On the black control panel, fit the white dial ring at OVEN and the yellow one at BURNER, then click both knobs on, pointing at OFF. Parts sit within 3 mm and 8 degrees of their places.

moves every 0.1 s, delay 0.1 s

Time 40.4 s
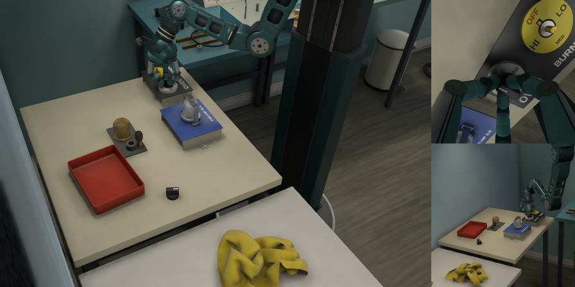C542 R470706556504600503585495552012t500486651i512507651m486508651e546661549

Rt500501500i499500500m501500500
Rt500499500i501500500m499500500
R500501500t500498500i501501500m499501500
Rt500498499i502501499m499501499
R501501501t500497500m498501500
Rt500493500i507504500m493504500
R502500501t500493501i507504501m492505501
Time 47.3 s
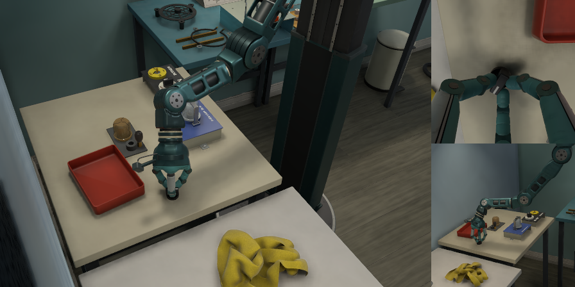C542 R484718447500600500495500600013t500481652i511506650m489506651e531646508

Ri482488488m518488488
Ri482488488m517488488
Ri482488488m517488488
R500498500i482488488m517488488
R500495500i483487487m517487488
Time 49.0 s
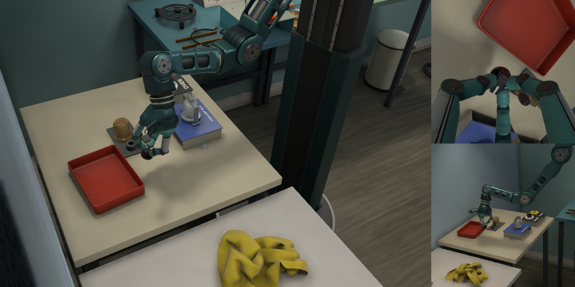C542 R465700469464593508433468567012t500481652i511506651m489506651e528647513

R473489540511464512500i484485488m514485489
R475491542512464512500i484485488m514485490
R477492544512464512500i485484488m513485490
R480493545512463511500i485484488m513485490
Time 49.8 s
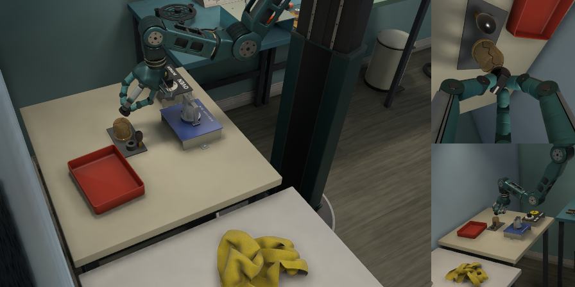C542 R447693506441579482428439467012t500481652i511506651m489506651e529653529

R501500552516464498500i485484488m512485490
R504501552516464496500i486484488m512485490
R507501553517465495500i486484488m512484490
R509501552517466494500i486484488m511484490
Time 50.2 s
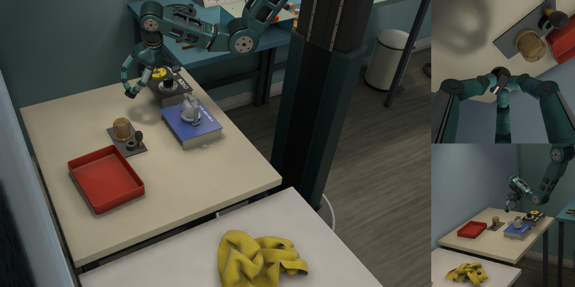C542 R448694529456586472457453423012t500481652i511506651m489506651e529654538

R512501551517466493500i486484488m511484490
R513501550518466493500i486484488m511484490
R513502548518468493500i486483488m511484490
R513502546517469493500t500522488i487483488m510484490
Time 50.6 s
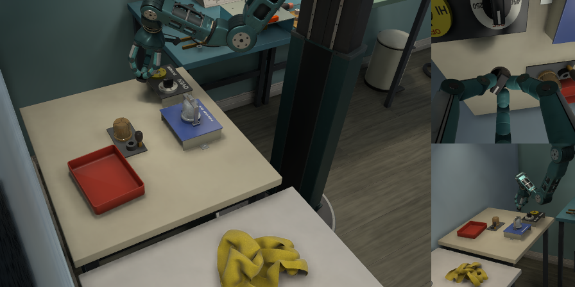C542 R454694551478595479498478403012t500481652i511506651m489506651e529654544

R512502543516472493500i487483488m510484491
R512503539515474493500i487483488m510484491
R511503533514478494500t500520490i480488486m520488486
R510504528512482495500
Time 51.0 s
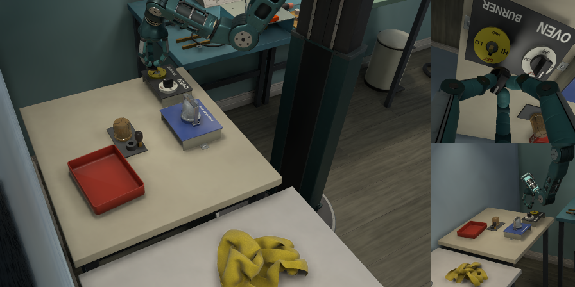C542 R459696569494600495536498407012t500481652i511506651m489506651e532656548

R507503519508488496500
R503502508504494498500
hold
R500500499
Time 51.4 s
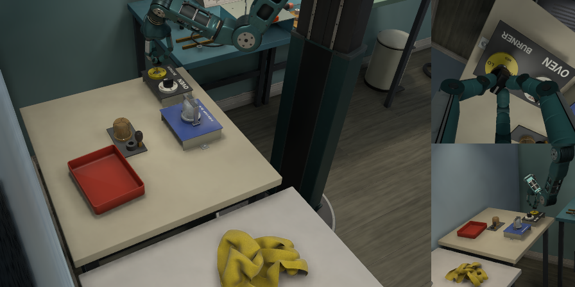C542 R462697576498600505549505413012t500481652i511506651m489506651e535657549

hold
R500501500
R499503500
R499506499
R499508499500500499500
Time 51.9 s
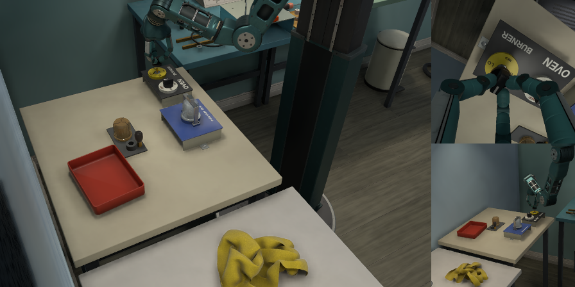C542 R462697576498600505549505413012t500481652i511506651m489506651e535657549

R500509500
R500507500
R501507500
R500508500
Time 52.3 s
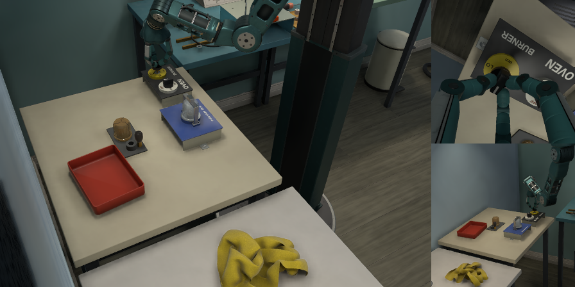C542 R462701576499600505549504413012t500481652i511506651m489506651e535657549

R500507500
hold
hold
hold
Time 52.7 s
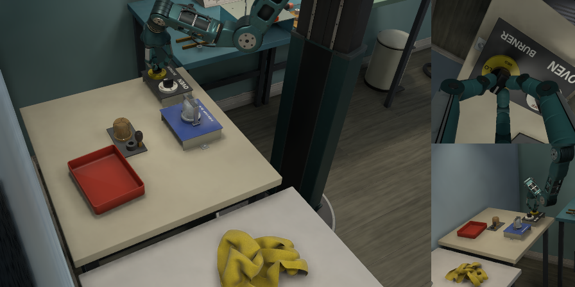C542 R462703576499600505549504413012t500481652i511506651m489506651e535657548

R500502500
R500505500
R500508500
R500510500
R500514500
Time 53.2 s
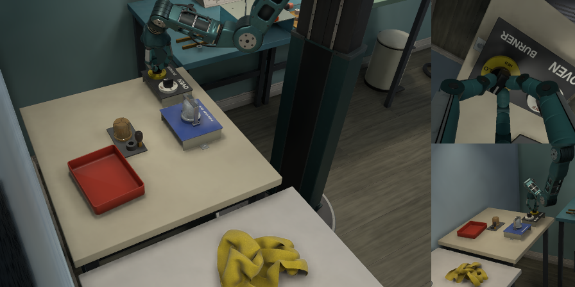C542 R462705576499600505549505413012t500481652i511506650m490506651e535657548

R500517500
R499519500
R499520501
R499520501
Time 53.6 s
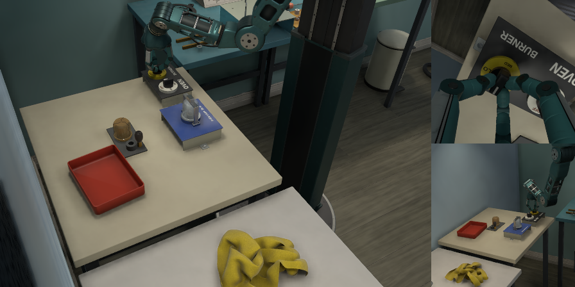C542 R462705576497600506549506413011t500481652i510506649m490506650e536657548

R499520501
hold
hold
R499512501
R499505501
